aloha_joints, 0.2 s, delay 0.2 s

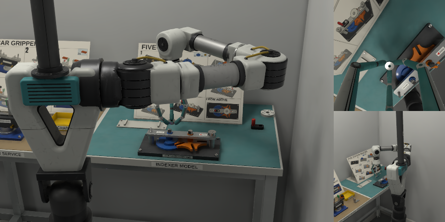R joints 86 76 -80 120 -91 93 46, 399 -302 62, 0 0 -100, -100 3 0, 22, tips 0 -17 199, 15 9 199, -15 9 199. Torso joints 314. Base. Camera -999 -286 766, 90 0 -43, -1 -100 -2
[1.493, 1.325, -1.394, 2.096, -1.589, 1.620, 0.796, 0.13, 0.000, -0.017, 0.199, 0.015, 0.009, 0.199, -0.015, 0.009, 0.199, 0.314, 0.000, 0.000, 0.000]

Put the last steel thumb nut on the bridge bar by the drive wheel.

[1.552, 1.311, -1.397, 2.160, -1.541, 1.664, -0.115, 0.04, 0.000, -0.007, 0.196, 0.002, 0.002, 0.194, -0.001, 0.001, 0.194, 0.314, 0.000, 0.000, 0.000]
